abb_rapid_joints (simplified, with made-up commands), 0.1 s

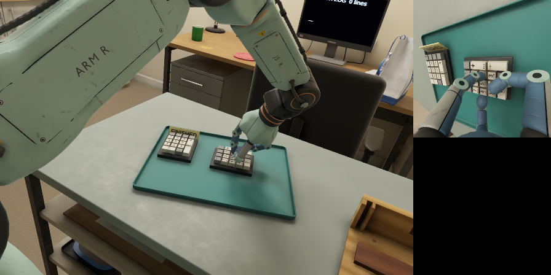R joints 109 54 82 47 58 61, -118 -600 43, 45 -16 -88, -83 29 -47, 10, tips 0 -1 147, 16 10 108, -17 9 109. Torso joints 191. Base. Camera -318 62 468, 35 -79 -50, -88 -46 12
MoveAbsJ [108.7,53.7,81.7,46.6,58.3,61.2], v10, fine, tool0;
g_MoveTo 10.4;
Set_thumb [0.0,-1.4,146.9];
Set_index [16.4,9.7,108.1];
Set_middle [-16.7,9.2,108.6];
Set_torso [191.3];
Set_base [0.0,0.0,0.0];

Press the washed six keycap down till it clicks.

MoveAbsJ [108.5,53.5,81.8,46.2,58.3,61.8], v50, fine, tool0;
g_MoveTo 10.1;
Set_thumb [0.0,0.4,146.2];
Set_index [16.5,9.1,108.5];
Set_middle [-16.8,9.3,108.5];
Set_base [0.1,-0.1,0.0];
